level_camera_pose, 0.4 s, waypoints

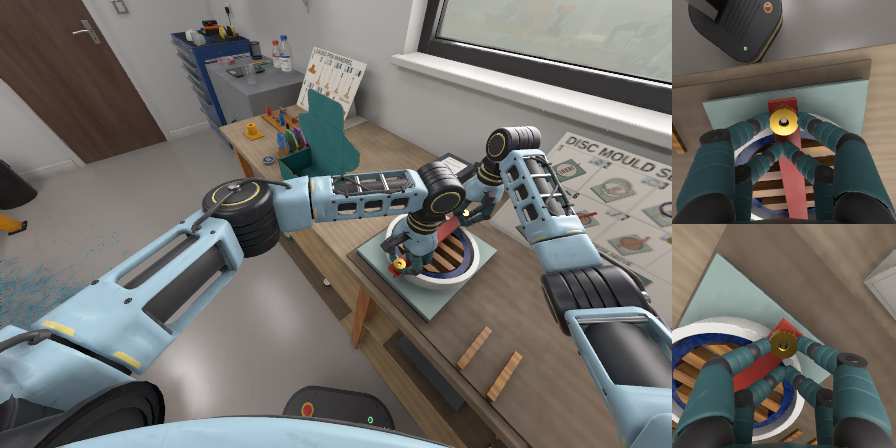R 358 462 422, 0 100 0, 98 0 -19, 21, tips 18 -19 130, 19 19 131, -19 5 131, -19 -4 131. L 165 462 283, 0 100 0, -50 0 87, 21, tips 20 18 130, 19 -19 131, -19 -5 131, -19 4 131. Base. Camera 556, 0 76 65, 100 0 0
R589615355500600500598500481021t500500500i500500500m500500500r500500500 L541616321500600500450500587021t500500500i500500500m500500500r500500500 B500500500

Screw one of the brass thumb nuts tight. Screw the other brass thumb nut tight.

R589615356501600500594499465006t501523489i498464478m500464473r500534472 L541616321500600500451500587006t499476489i502537478m500535473r500465472
